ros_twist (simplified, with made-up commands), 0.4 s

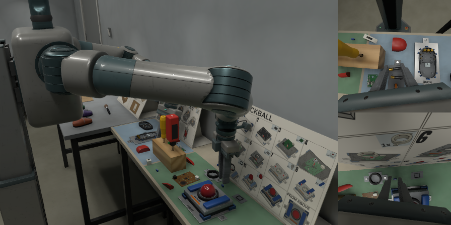R 562 -312 37, 0 0 -100, -23 -97 0, 23. L 498 96 29, -35 -8 -93, -20 98 0, 44. Base. Camera -13 -1050 656, 41 84 -36, 89 -45 -3

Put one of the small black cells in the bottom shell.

right_twist: {linear: {x: 0.000, y: 0.000, z: 0.000}, angular: {x: 0.00, y: 0.00, z: 0.00}}
right_gripper: {position: 0.023}
left_twist: {linear: {x: -0.040, y: 0.098, z: 0.075}, angular: {x: 0.01, y: -0.33, z: -0.18}}
left_gripper: {position: 0.038}
cmd_vel: {linear: {x: 0.000, y: 0.000}, angular: {z: 0.000}}
